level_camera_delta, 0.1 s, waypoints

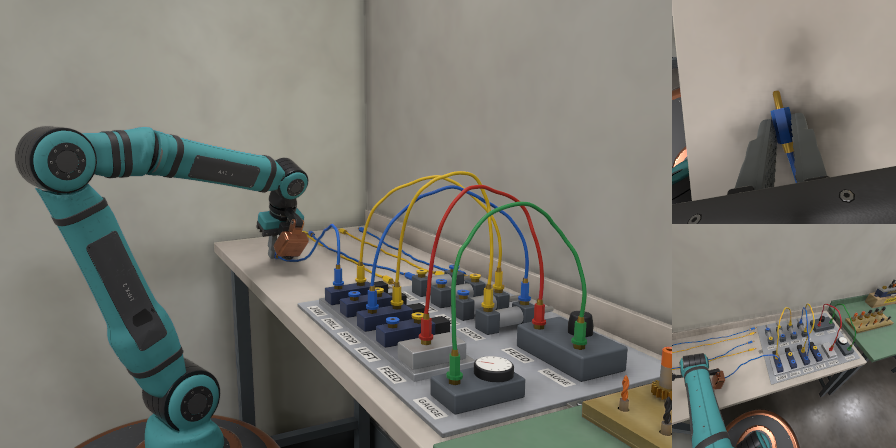R -168 426 1635, -19 92 34, 87 0 50, 15. Camera 453, 0 21 98, 100 2 0

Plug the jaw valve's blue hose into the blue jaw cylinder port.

R560443452478496479485
